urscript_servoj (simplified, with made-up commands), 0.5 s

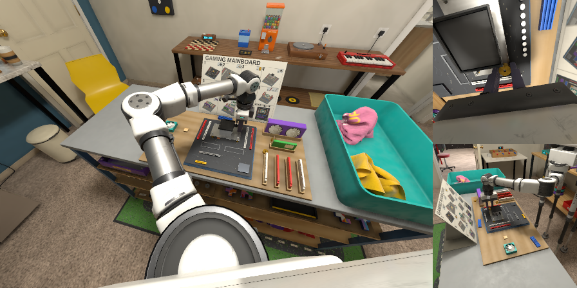R joints -29 100 92 98 81 87 40, 730 -178 886, 0 1 -100, 95 -32 0, 24. Torso joints 584. Base. Camera 246 -9 1370, 63 -7 -77, -11 -99 0
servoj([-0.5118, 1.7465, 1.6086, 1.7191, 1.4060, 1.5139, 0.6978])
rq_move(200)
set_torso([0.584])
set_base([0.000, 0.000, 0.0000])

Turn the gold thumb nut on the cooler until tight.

servoj([-0.5123, 1.7262, 1.5914, 1.7177, 1.4220, 1.5334, 1.1793])
rq_move(164)
set_base([0.000, 0.000, -0.0001])
